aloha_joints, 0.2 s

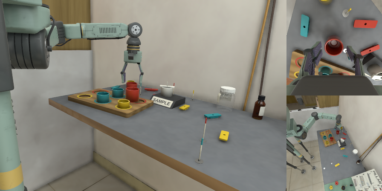R joints -52 97 85 92 83 94 110, 769 50 67, 0 0 -100, 48 -88 0, 74. Torso joints 599. Base. Camera -43 -545 273, 81 52 -27, 55 -83 6
[-0.903, 1.686, 1.485, 1.607, 1.452, 1.649, 1.923, 0.62, 0.599, 0.000, 0.000, 0.000]

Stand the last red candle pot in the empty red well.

[-0.905, 1.666, 1.506, 1.617, 1.473, 1.628, 1.926, 0.62, 0.599, 0.000, 0.000, 0.000]
